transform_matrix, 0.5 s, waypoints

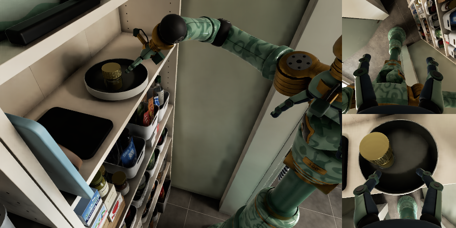R 325 -500 1525, 37 -57 -73, -87 -50 -5, 55, tips 0 -34 97, 0 32 98. L 301 -40 1633, 0 0 -100, 0 -100 0, 83, tips 0 50 96, 0 -49 97. Camera 590 -6 1859, -47 -55 -69, -78 62 3
right matrix: 0.337 -0.865 0.371 0.325 -0.655 -0.498 -0.568 -0.500 0.677 -0.051 -0.734 1.525; gripper: 0.055; thumb: 0.000 -0.034 0.097; index: 0.000 0.032 0.098
left matrix: 1.000 0.000 -0.002 0.301 0.000 -1.000 0.001 -0.040 -0.002 -0.001 -1.000 1.633; gripper: 0.083; thumb: 0.000 0.050 0.096; index: 0.000 -0.049 0.097

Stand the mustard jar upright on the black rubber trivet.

right matrix: 0.339 -0.868 0.363 0.374 -0.591 -0.496 -0.636 -0.503 0.732 0.001 -0.681 1.506; gripper: 0.070; thumb: 0.000 -0.041 0.096; index: 0.000 0.040 0.097
left matrix: 1.000 0.000 -0.001 0.302 0.000 -1.000 0.000 -0.040 -0.001 0.000 -1.000 1.633
